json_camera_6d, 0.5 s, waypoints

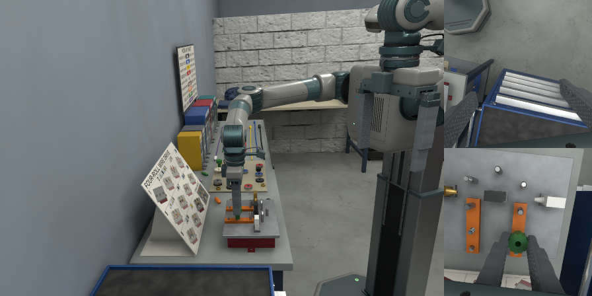R 52 206 1106, 6 94 33, -12 33 -94, 28. L 328 9 640, 6 94 33, 30 30 -90, 128. Base. Camera 684, -5 -94 -33
{"right": {"position": [0.052, 0.206, 1.106], "rotation": [0.991, -0.015, -0.135, -0.123, 0.330, -0.936], "gripper": 0.028}, "left": {"position": [0.328, 0.009, 0.640], "rotation": [0.951, -0.151, 0.271, 0.305, 0.298, -0.905], "gripper": 0.128}, "base": [0.000, 0.000, 0.000]}

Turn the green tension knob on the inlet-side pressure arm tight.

{"right": {"position": [0.052, 0.206, 1.106], "rotation": [0.292, 0.295, -0.910, -0.955, 0.146, -0.259], "gripper": 0.000}, "left": {"position": [0.328, 0.009, 0.640], "rotation": [0.951, -0.149, 0.272, 0.305, 0.297, -0.905], "gripper": 0.128}, "base": [0.000, 0.000, 0.000]}
